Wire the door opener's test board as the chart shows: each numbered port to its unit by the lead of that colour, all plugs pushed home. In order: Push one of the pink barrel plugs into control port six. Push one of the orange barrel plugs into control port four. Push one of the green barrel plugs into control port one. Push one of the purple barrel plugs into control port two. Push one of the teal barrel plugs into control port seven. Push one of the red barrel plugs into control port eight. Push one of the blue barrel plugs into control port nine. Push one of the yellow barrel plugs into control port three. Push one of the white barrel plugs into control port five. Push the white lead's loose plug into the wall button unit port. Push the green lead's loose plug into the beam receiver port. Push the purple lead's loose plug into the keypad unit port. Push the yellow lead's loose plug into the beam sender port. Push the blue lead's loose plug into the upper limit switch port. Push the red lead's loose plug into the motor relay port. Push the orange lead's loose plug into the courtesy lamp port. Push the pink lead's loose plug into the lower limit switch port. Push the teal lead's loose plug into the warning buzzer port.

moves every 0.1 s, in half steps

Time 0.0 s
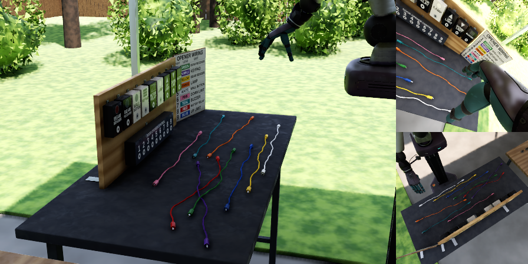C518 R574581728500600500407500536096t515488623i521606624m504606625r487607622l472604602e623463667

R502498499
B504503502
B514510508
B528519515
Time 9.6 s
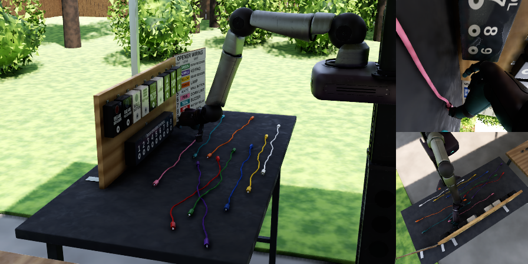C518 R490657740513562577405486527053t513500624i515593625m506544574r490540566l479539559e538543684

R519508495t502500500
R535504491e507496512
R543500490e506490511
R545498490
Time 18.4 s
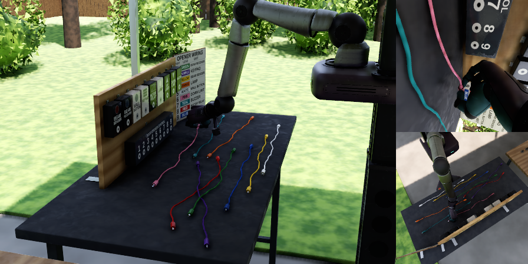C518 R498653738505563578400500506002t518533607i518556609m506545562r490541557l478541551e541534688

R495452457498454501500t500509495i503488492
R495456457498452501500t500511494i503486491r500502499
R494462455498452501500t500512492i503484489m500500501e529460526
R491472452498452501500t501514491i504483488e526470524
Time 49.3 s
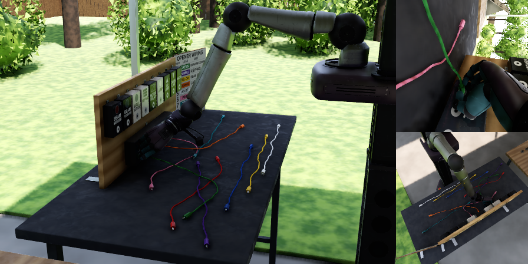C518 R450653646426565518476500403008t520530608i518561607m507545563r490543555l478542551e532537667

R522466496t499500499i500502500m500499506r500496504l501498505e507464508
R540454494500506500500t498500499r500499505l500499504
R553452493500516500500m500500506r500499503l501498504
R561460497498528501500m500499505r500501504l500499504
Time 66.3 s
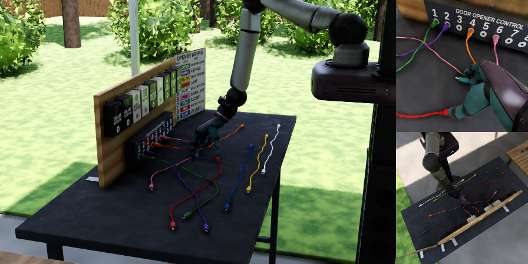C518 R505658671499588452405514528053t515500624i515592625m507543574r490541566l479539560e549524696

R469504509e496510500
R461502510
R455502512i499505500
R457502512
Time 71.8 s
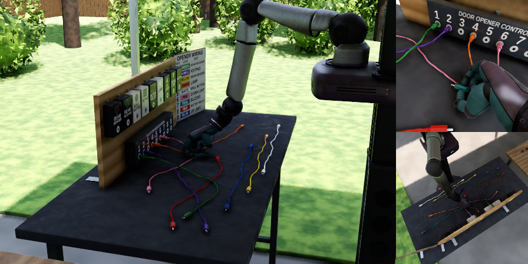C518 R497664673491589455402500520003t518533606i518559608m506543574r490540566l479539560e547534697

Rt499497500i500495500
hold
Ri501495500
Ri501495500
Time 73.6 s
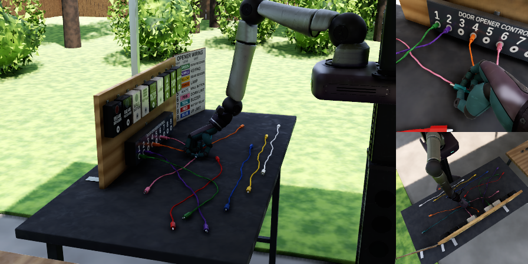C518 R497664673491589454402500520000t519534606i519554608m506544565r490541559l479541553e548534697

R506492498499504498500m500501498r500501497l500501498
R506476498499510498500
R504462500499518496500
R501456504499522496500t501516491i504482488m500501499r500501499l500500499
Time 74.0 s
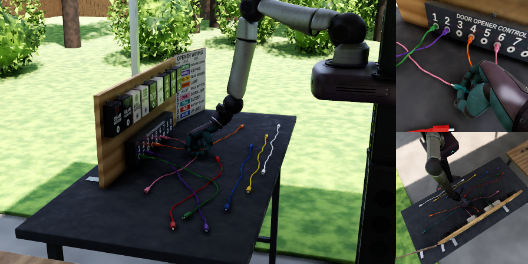C518 R497661673489589455403501525000t519534606i519554609m506544563r490542556l478542551e548531696

R499458509498528494500t500511494i502486492m500501499r499501499l500501499
R499460513497536492500t500508496i502489494
R498458518497542492500
R499458520497546491500
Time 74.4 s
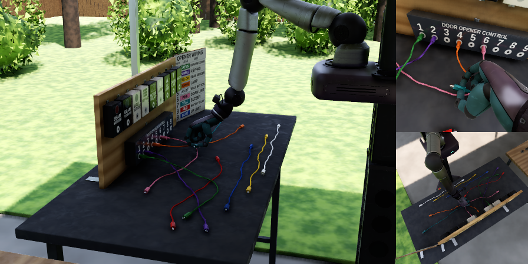C518 R497654676484588456410505544002t518534607i520555609m506545562r489543556l478543551e547522692

R499460520497546491500t500509495l500499500
R497464520495546491500
R498470522495546493500i501488493
R496476523495546493500l501500500
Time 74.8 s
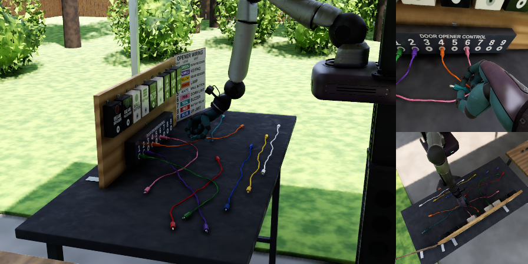C518 R496648679476588459426511566001t518534607i520555609m506545562r489543556l477542551e546514685

R497486527495546493500
R495494527493546494500t501509495
R498502529493546494500
R496504529492546495500
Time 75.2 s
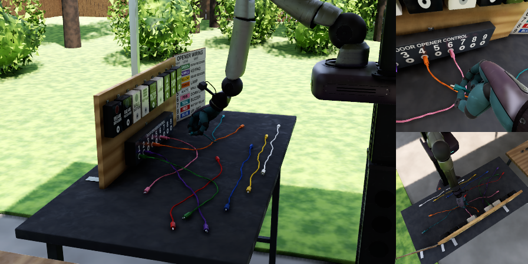C518 R495646684469588463448517584001t518534607i518555609m506545562r489543556l478542551e543512678

R496506529492546495500
R494508530492546495500
R496508529492546496500
R494508530492546496500
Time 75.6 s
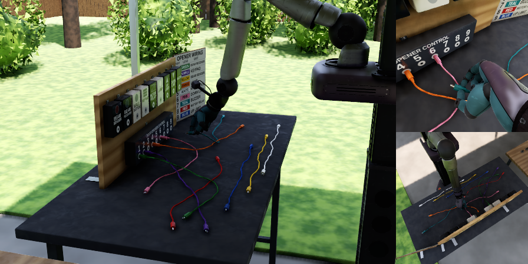C518 R493648690462587468473523594001t518534607i518555609m506545562r489543556l478542551e540512671

R496508529492546496500
R495508527490546497500
R496508529491546499500
R496508529491546499500
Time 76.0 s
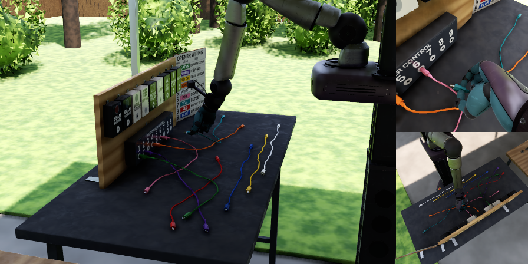C518 R492649695455586475501528596001t518534607i518555609m506545562r489543556l478542551e537515662

R488510530492544501500
R478512527494538500500
R461514527494530500500
R449516523496522500500
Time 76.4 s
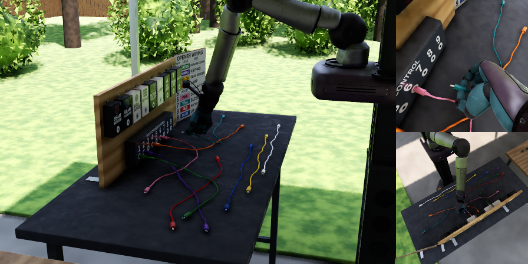C518 R488652700450585482523533592001t518534607i518555609m506545562r489543556l478542551e532522649

R441516520498514501500t500509495
R444514515500508500500
R461510510500504500500t501510495i503487492
R481504507t501509495i503488492
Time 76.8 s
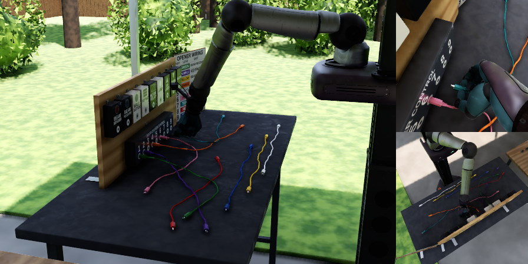C518 R478654703449585485529534589001t518534607i518555609m506545562r489543556l478542551e529535637

Ri503488493
hold
Rt500509495
R503500501
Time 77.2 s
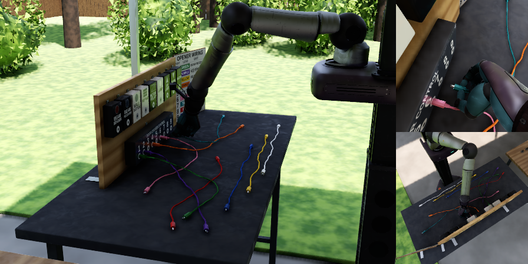C518 R477655704449584485530534589001t518534607i518555609m506545562r489543556l478542551e529536637

hold
R499500503501502502500
R487500505501504502500
R476500509501506502500
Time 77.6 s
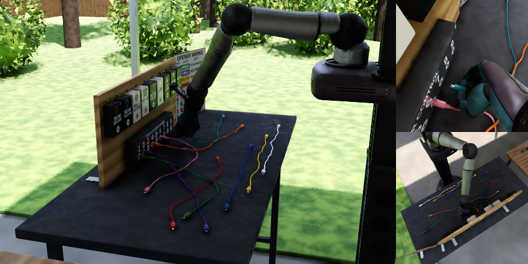C518 R476655704448584486530534589001t517534607i518555610m506545562r489543556l478542551e529537636

R473500508
R479500506
R486500503
R489498504
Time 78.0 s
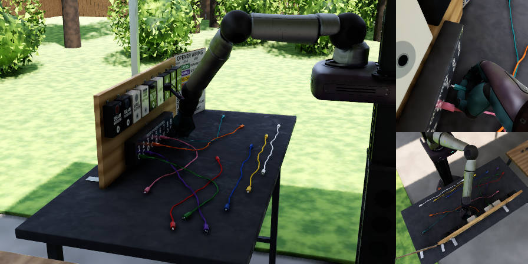C518 R472655705448584487532534589001t517534607i518555610m506545562r489543556l478542551e529542634

R493496505
R493496505
R493494505
R491494503t501511494i503486491
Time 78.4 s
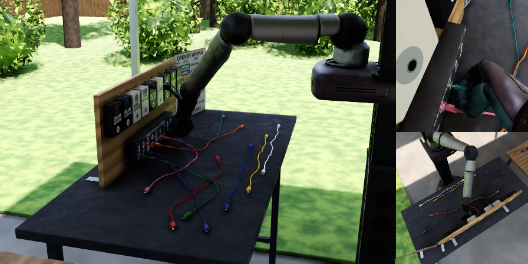C518 R471655706448584487532534588001t517534607i518555610m506545562r489543556l478542551e529543634

R490496502t501513493i503484490
R487496500t502515492i504483488
R487496500501500502500t503516490i504481486
R485494499t503518489i504480485
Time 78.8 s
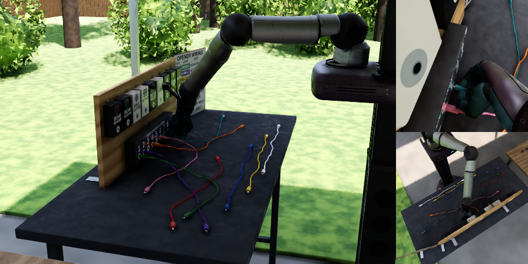C518 R470655706448584487532534588001t516534606i519555609m506545562r489543556l478542551e529544634

R483494500
R483494500
R483494500
R483494500
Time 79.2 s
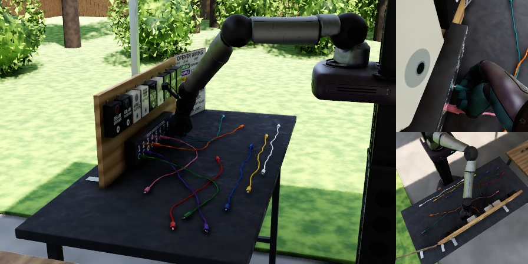C518 R470655706448584487533534588000t515535606i519555609m506545562r489543556l478542551e529545634

hold
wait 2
R494496500
R500498500
R504496500
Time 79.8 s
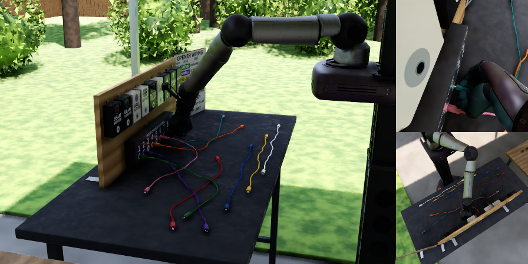C518 R470655706447584487533534588000t515535606i519555609m506545562r489543556l478542551e529545634

hold
R502494499
R502492499
hold
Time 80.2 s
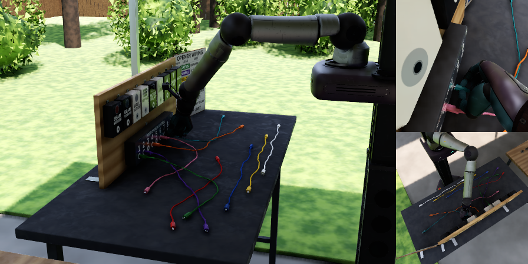C518 R470655706447584487532534588000t516535606i519555609m506545562r489543556l478542551e529544634

hold
hold
R498494501
R494494502t505517490
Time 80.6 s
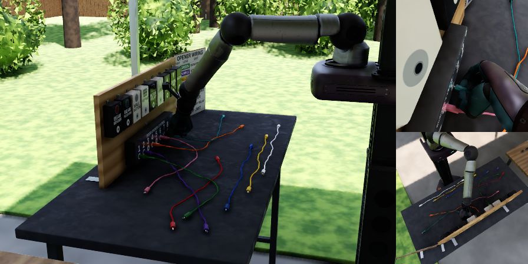C518 R470655706448584487532534588000t516535606i519555609m506545562r489543556l478542551e529543634

R492494501
R488494502
R486494503
R484494502
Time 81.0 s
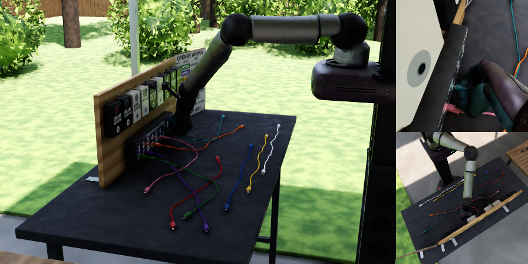C518 R470655706448584487532534588000t516535606i519555609m506545562r489543556l478542551e529544634

R482494503
R482494503
R482494503
R485494501
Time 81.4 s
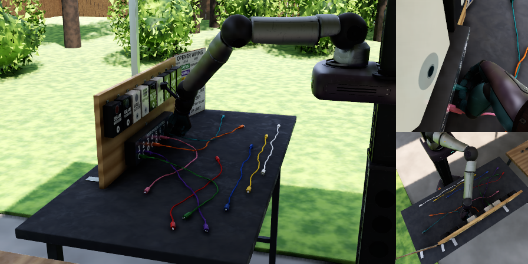C518 R468655706448584487533534588000t516535606i519555609m506545562r489543556l478542551e529545634

hold
hold
hold
hold
hold
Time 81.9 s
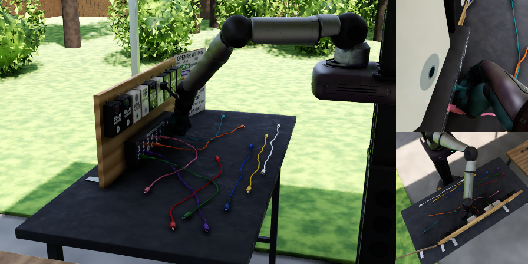C518 R468655706448584487533534588000t515535606i519555609m506545562r489543556l478542551e529545634

hold
R494496500t504511495i503487493
R500498500t501502499i501497499e501514485
R502500499t500498500i500501500e501512485
R504500499t500496501i500503500e501510487
